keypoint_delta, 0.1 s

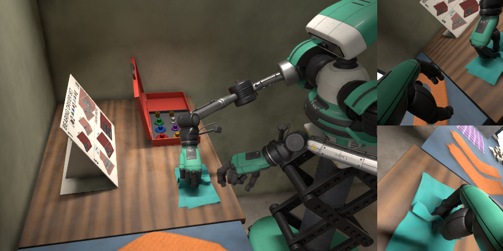R 44 795 935, 1 100 2, 11 2 -99, 0, tips 15 34 124, 24 49 125, 7 49 125, -10 40 59, -21 40 54. L 152 642 757, -17 98 2, 97 17 -14, 54, tips 15 -12 124, 24 -81 125, 6 -81 125, -10 -40 66, -22 -39 59. Base. Camera 810, 1 51 86, 100 -3 0

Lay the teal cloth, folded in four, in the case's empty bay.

R500499500500501495499501504t503522492i497490496m499492496r500501499l500501498 L499501500504500499496498500t500500500i500500500m500500500r500500500l500500500 B500500500
